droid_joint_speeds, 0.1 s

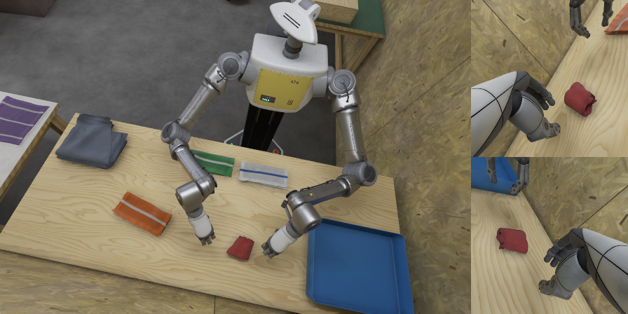R joints 43 39 -28 98 52 -77 9, 726 -214 182, 0 0 -100, 83 56 0, 35, tips 14 25 134, 25 77 135, 7 76 135, -11 76 131. L joints 58 35 -52 94 51 -67 27, 732 57 183, 0 0 -100, -80 59 0, 35, tips 14 -25 134, 25 -76 135, 7 -76 135, -11 -77 131. Torso joints 771. Base. Camera 831 -151 1150, -43 0 -90, -15 99 8

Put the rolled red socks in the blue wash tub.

[0.00, 0.00, 0.00, 0.01, 0.00, 0.00, 0.00, 0.66, 0.000, 0.000, 0.000, 0.000, 0.000, 0.000, 0.000, 0.000, 0.000, 0.000, 0.000, 0.000, 0.00, 0.00, 0.00, 0.01, 0.00, 0.00, 0.00, 0.66, 0.000, 0.000, 0.000, 0.000, 0.000, 0.000, 0.000, 0.000, 0.000, 0.000, 0.000, 0.000, 0.000, 0.133, -0.048, 0.00]
